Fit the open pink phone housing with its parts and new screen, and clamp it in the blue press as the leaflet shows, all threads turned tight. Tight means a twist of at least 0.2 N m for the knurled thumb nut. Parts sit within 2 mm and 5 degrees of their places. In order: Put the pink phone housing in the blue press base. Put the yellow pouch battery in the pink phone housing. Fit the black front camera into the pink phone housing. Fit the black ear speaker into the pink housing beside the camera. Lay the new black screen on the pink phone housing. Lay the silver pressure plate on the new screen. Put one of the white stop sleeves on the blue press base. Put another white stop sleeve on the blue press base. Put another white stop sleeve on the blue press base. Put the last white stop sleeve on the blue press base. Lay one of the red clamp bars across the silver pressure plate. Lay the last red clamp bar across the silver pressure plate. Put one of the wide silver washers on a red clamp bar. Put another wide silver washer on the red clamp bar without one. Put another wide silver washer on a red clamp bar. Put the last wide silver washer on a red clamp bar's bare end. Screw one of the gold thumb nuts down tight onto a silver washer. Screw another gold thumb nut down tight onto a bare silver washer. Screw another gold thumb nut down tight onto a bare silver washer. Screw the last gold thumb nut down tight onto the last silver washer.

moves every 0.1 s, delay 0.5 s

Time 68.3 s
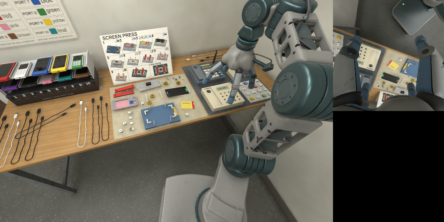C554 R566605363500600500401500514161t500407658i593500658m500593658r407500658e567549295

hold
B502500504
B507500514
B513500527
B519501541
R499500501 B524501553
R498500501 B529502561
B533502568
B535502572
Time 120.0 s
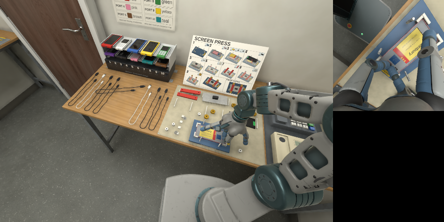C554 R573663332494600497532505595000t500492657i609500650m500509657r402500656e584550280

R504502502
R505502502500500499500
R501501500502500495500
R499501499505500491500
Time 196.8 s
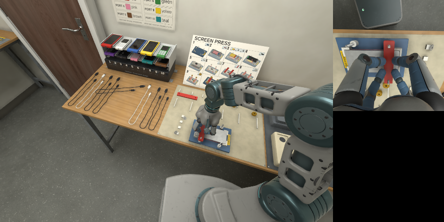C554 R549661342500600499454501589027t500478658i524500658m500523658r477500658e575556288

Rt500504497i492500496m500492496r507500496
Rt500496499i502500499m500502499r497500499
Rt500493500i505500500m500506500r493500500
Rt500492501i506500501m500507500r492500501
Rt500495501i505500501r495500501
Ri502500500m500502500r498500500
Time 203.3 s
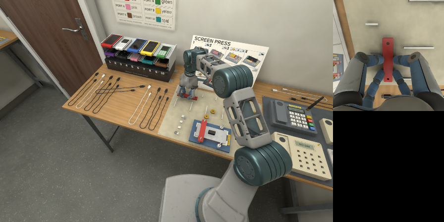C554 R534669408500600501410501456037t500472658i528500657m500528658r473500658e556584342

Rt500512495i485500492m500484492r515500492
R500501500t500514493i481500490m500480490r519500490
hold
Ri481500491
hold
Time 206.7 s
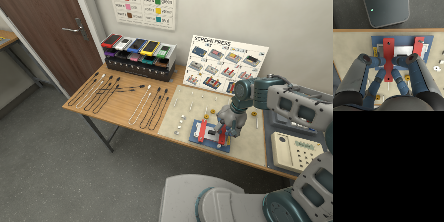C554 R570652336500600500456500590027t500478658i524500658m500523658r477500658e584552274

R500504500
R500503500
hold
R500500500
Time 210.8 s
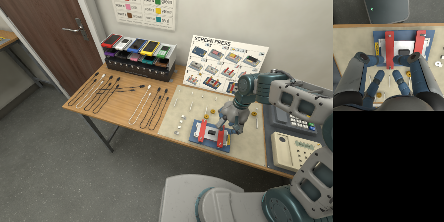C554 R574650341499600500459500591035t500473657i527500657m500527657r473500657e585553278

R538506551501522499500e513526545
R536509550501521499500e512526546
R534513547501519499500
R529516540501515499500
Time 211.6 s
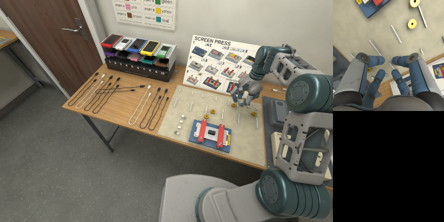C554 R604650381500600499515501599032t500474658i525500657m500525657r475500657e594568312

hold
hold
R500500500
hold
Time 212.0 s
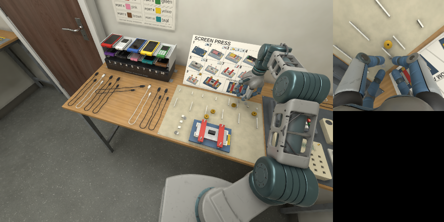C554 R614657394500600499531501595032t500474658i525500657m500525657r475500657e597577326

R501504500
R501510499
R501515499
R500517500
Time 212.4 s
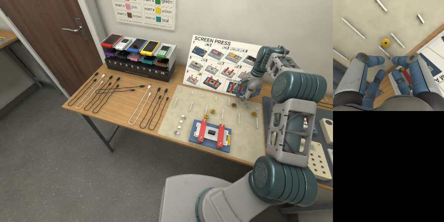C554 R614660395500600500532500595032t500474658i525500657m500525657r475500657e597579327

R500515500
R500511500500500501500
R502507499
R506503498500500500500
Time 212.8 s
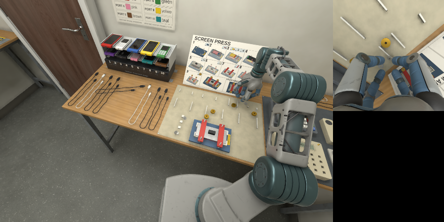C554 R615661395500600500532500595032t500474658i525500657m500525657r475500657e597579327

R508500497
R509499497
R509500497
R509500497
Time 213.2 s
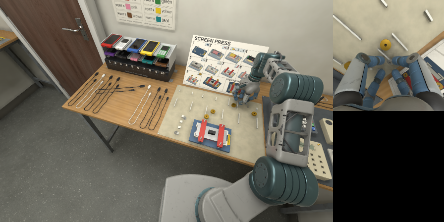C554 R615668395500600500532500595032t500474658i525500657m500525657r475500657e598581328

R507497497
R504493498
R496485501
R487477505e493494499
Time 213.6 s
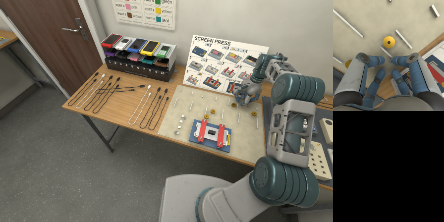C554 R618668394500600500532500595032t500474658i525500657m500525657r475500657e599582328

R484478506e492495500
hold
R498498500
hold
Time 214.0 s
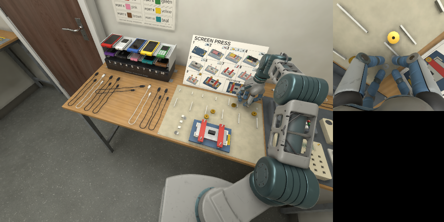C554 R620667393500600500532500595032t500474658i525500657m500525657r475500657e601581327

hold
R499494498
R498487495
R497478491
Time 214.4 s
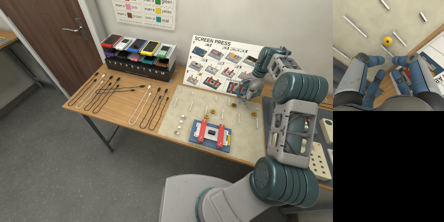C554 R616660395500600500532500595032t500474658i525500657m500525657r475500657e598579327

R496473488
R496473488
R497478490
R498487495
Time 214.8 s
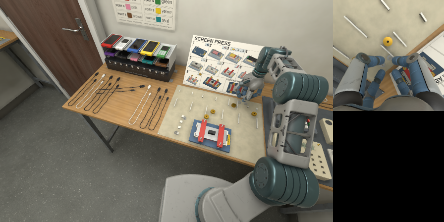C554 R616659394500600500532500595032t500474658i525500657m500525657r475500657e598579326

hold
R500500500
hold
hold
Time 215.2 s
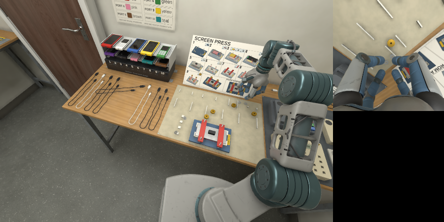C554 R614649390500600500532500595032t500474658i525500657m500525657r475500657e597573321

Rt500497501i506500502m500504501r495500502
Rt500481505i522500505m500520505r480500505
Rt500459506i567500500m500541506r436500501
Rt500449501i577500490m500554502r413500484
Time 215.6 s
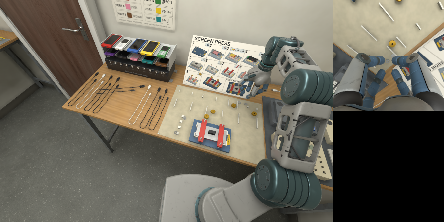C554 R614646389500600500532500595032t500474658i525500657m500525657r475500657e597571319

Rt500458497i570500481m500546497r431500482
Rt500473494i544500478m500532494
Rt500484496m500518495r486500491
Ri511500491r489500492
Rt500496499i506500495r491500493
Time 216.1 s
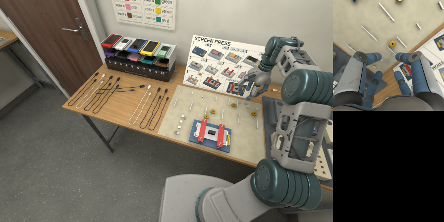C554 R614646389500600500532500595068t500455663i548500663m500542662r454500663e597571319

R500499500t500511499m500490499r493500494
R500498500
R500497501t500510499m500489499
R500497501t500511499m500489499
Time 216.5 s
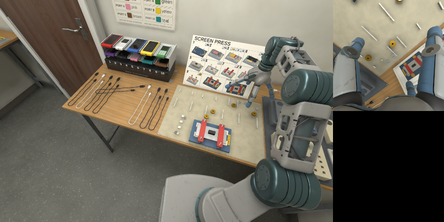C554 R614646389500600500532500595160t500410659i618500643m500589659r386500646e597571319

R500497502500499500500t500512500m500488500
R501496503500498500500t500512500m500488500
R501498505500498500500t500513500m500487500
R501500506500497500500t500512500m500488500
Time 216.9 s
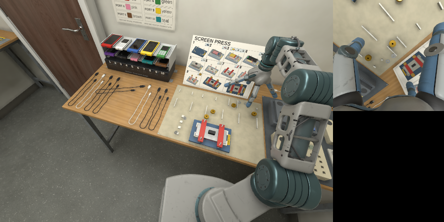C554 R614646389500600500532500595150t500416658i624500638m500585658r377500639e597571319

R500503507500496500500t500512500m500488500
R500505506500497500500t500512500m500488500
R500507505500497500500t500512500m500488500
R501508505t500512500m500488500
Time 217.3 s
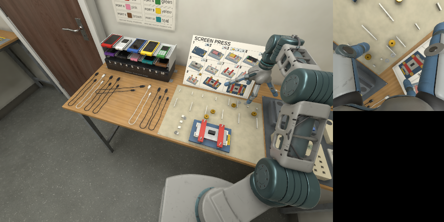C554 R614644390500600500531500595124t500429657i624500638m500572657r376500638e597571320

R501509505500498500500t500512500m500488500
R500511504500498500500t500512500m500488500
R500512503500498500500t500512500m500488500
R500511502t500512500m500488500
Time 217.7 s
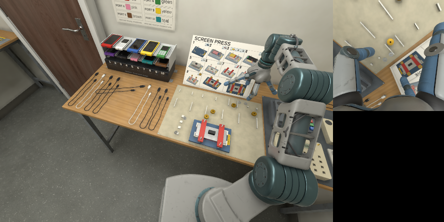C554 R614645392500600500526500596095t500444657i624500638m500558657r376500638e597573323

R500511502t500512500m500488500
R500510501500499500500t500512500m500488500
R500509501t500512500m500488500
R500508501t500505500m500488500e501505499
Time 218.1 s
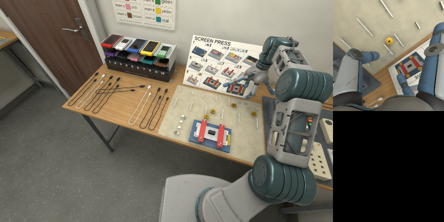C554 R615649394500600499523501597066t500459657i624500638m500544658r376500638e597575325

R500508501t500505500m500493500e501505500
R501507500t500503500m500494500e501503500
R500506500t500503499m500497499e501503500
R500506500t500506497i498500502m500491496r502500501
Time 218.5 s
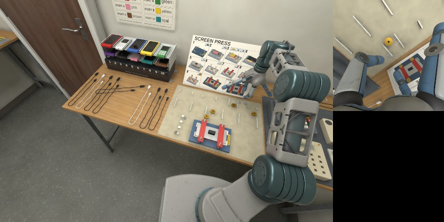C554 R615654395500600499522501598037t500474658i624500638m500530658r376500638e597577326

R500505500t500503499i499500500m500496498r500500499
R500504500t500505498i498500502m500492496r503500502
R500503500t500507497i495500504m500489495r505500505
R500503500i493500506m500490495r505500505
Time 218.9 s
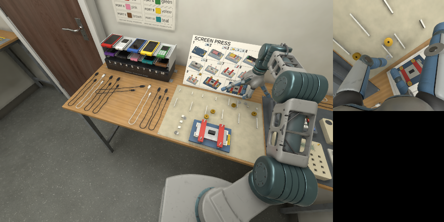C554 R615657395500600499522501598019t500482658i624500638m500519658r376500638e598578327

Rt500494503i502500498m500507504r497500498
R500501500
hold
Rm500504502
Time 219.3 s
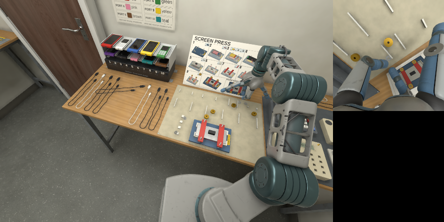C554 R615659395500600500521501598008t500487656i623500639m500513655r378500639e598579327

hold
R500501500
R500508500501498499500
R500516500501496499500
